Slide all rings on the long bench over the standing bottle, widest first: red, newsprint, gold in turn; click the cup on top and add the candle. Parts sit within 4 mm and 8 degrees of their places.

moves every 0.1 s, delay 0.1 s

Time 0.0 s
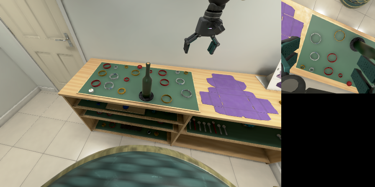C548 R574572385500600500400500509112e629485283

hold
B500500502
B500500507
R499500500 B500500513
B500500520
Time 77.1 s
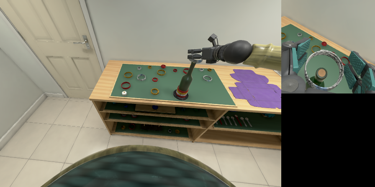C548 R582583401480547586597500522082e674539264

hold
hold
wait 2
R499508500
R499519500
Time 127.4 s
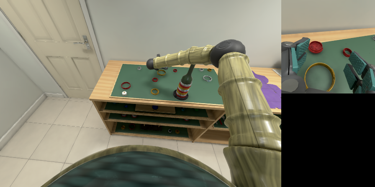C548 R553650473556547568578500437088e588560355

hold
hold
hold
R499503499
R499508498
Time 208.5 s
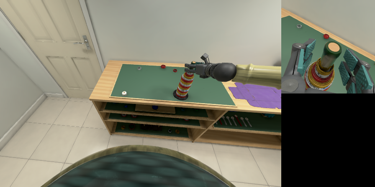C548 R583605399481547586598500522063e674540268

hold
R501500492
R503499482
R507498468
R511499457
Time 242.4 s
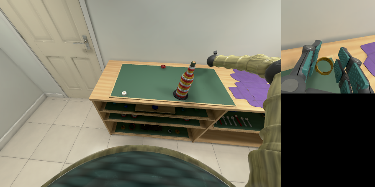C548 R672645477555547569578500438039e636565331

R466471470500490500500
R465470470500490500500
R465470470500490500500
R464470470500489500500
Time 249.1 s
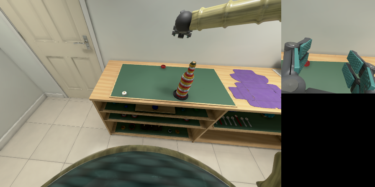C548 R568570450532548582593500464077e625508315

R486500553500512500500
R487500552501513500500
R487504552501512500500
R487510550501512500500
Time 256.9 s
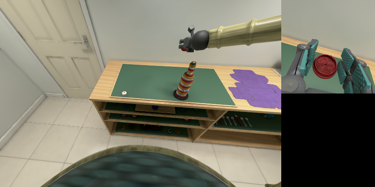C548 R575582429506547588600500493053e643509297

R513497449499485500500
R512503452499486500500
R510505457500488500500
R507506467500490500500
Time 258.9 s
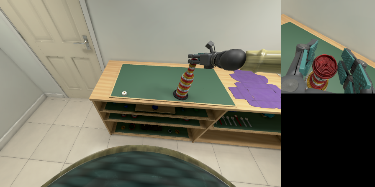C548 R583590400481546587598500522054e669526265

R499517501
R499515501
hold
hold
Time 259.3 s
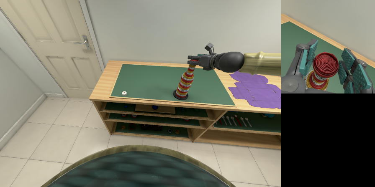C548 R583592400481546587598499522054e670528266

R499507501
R499503500
R499500500
R499497499
hold
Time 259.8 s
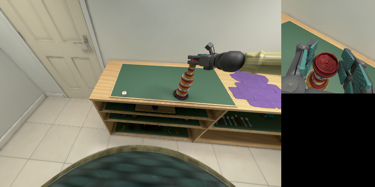C548 R582592399481547586598499522054e669527265

R499496499
hold
hold
R499498499
R499499499500499501524
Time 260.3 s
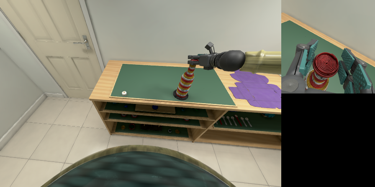C548 R582592399481547586598500522054e669526264

hold
hold
R499502500500500500500
hold
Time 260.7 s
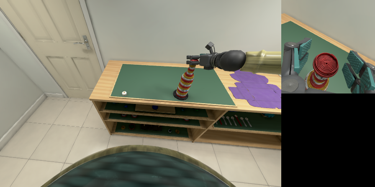C548 R582592399480547586597500522078e669526265

hold
hold
hold
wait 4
R501499491
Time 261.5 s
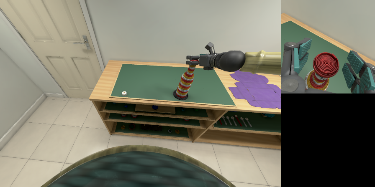C548 R582592399480547586597500522078e669526265

R503499481
R507498467
R509498458
R503501460500501500500
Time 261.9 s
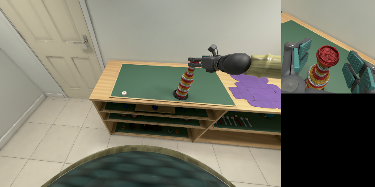C548 R584592391480547586597500522078e673530257

R492506468500501500482
R478513484499501500500
R467518496499502500500
R461520503500502499500
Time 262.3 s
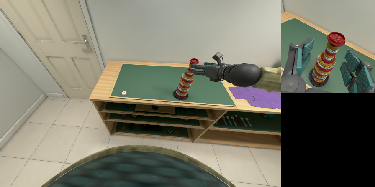C548 R581594378481547586598500521060e677537249

R458521505500502500500
R457522506500502500500
R452524507500502500500
R448525508500502500500e459486574
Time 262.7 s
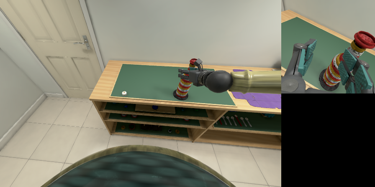C548 R564603380485547587598500517060e668530273

R447525508500503501500
R448525508500503501500
R450525507500502500500
R450525507500502500500
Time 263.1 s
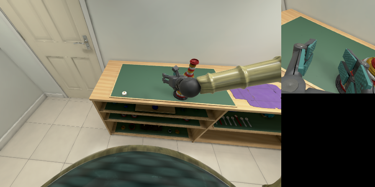C548 R542614383488547587599500513060e649526304

R449525507500503500500
R449525507500503500500
R449525508500502500500e442515547
R451525508500502500500e442517542
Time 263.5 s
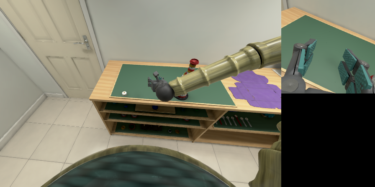C548 R521625386492547588600500509060e625531330

R450525507500502500500e442520538
R450525507500503500500e443523534
R450525507500503500500e443524529
R450525507500502500500
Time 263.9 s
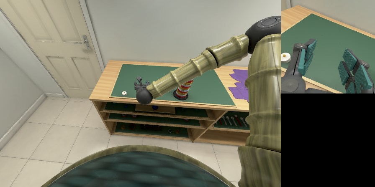C548 R496637390496547588600500504060e593542350

R450525507500502500500
R452524506500502500500e444521517
R457521506500502500500e448514512
R465517505500502501500e459513508
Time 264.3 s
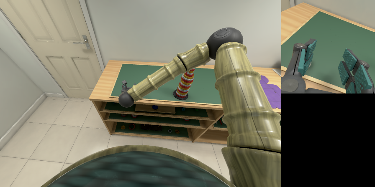C548 R478647393499547588600500501060e575550356

R476512503e472511504
R487507502e485507502
R495503501500500500500e495504501
hold
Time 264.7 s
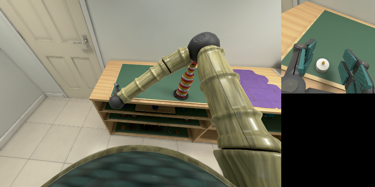C548 R466653395501547588600500499060e562554358

hold
R500499500
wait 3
R501499500
hold
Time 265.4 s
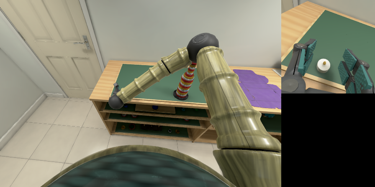C548 R466653395501547588600500499060e562555358

hold
hold
R500506505
R500512510
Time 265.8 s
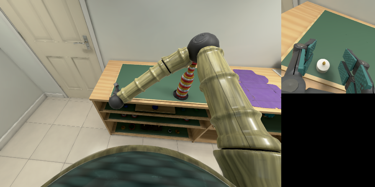C548 R466652395501547588600500499060e562555358

R500517513
R501519512
R501518507
R500514503
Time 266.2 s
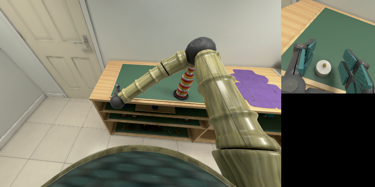C548 R467660400501547588600500499060e561561359

R500508501
hold
R500500500
R500499500500500500474
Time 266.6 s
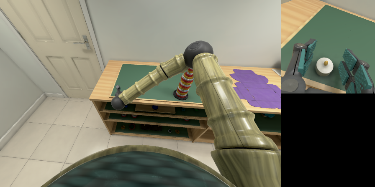C548 R467663401501547588600500499060e561563360

hold
R500500500
hold
hold
hold
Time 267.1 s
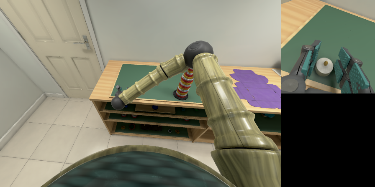C548 R467663401501547588600500499035e561563360

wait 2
R500499500
R500492500
R500483499
R499474499
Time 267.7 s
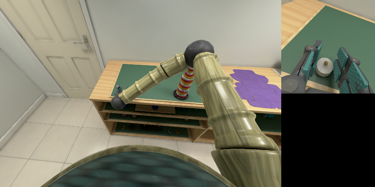C548 R467661401501547588600500499035e561562359

R499469499e505476496
R500473500e503478496
R500481500
R500491500
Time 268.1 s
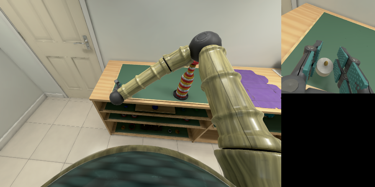C548 R467650401501547588600500499035e563553358

hold
hold
hold
R506495500
R515489500500499500500
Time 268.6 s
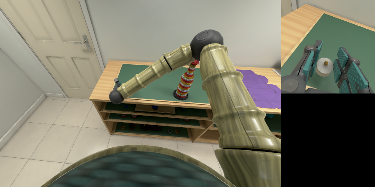C548 R467648401501547588600500499035e564552358

R527480500500498500500
R536473499500498500500
R542468499501498500500
R544468499500497500500e549469479
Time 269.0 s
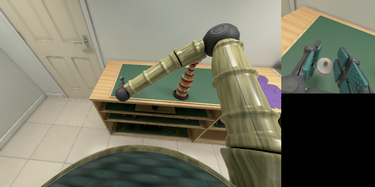C548 R477641401499547588600500501035e576544354

R545467500500497500500
R544467500500498500500
R544468500500498499500
R544467500500498499500
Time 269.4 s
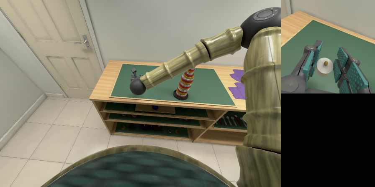C548 R496627400495547588600501505035e598532344

R545466500500498500500
R545467499500497500500
R545467499500497500500e548480455
R544467500500498500500e545483454
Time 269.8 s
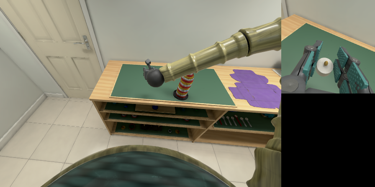C548 R518611400491547588600500510035e626521324

R544467500500498500500e544487452
R544467499500498500500e543490450
R545467499500498500500
R545467499500497499500
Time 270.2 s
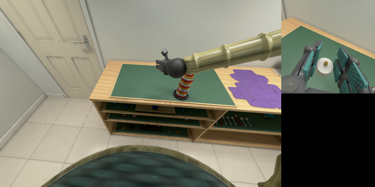C548 R535598400489547588599500513035e640517308

R544467500500497499500
R545469500500498500500
R548473500500498500500
R550478499500498500500
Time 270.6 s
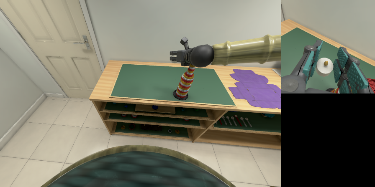C548 R554584400485547587599500517035e656516285

R549486499500497500500
R545493500
R536499500500499499500
R525503500500499499500
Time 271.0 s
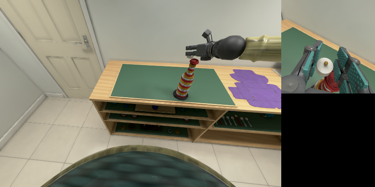C548 R575578399481547586598501521035e667521266

R513504500
R504505500
R499503500500500500500
hold
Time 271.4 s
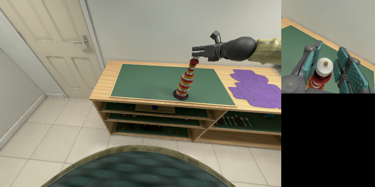C548 R583580399480547586598500522035e670525261

hold
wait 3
R499500500
hold
hold
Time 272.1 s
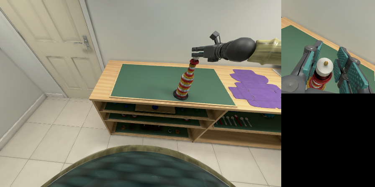C548 R582580399480547586597500522035e670525261

R499505500
R499510500
R499512501
R499511500500500500525
